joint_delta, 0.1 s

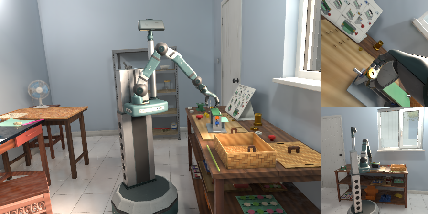R joints -62 25 115 3 5, 302 489 166, -5 2 -100, 53 85 -1, 43, tips 15 17 124, 24 76 126, 7 76 125. Torso joints 608. Base. Camera 1685 -710 543, -86 47 -20, 48 87 -5

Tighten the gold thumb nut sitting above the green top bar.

R500493499508500499t500501500i500500500m500500500 B500500500
